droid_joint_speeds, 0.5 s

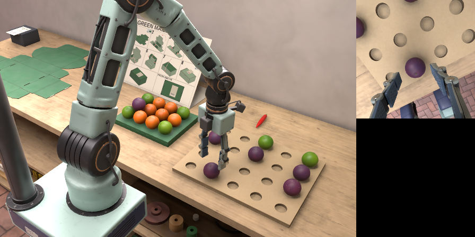R joints -2 22 -25 124 16 37 -18, 395 -133 93, 0 0 -100, -27 -96 0, 67. Torso joints 354. Base. Camera -401 -537 842, 69 46 -56, 56 -83 0

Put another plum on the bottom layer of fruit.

[0.08, 0.14, 0.09, 0.03, 0.11, -0.16, -0.08, 0.51, 0.000, 0.000, 0.000, 0.000]
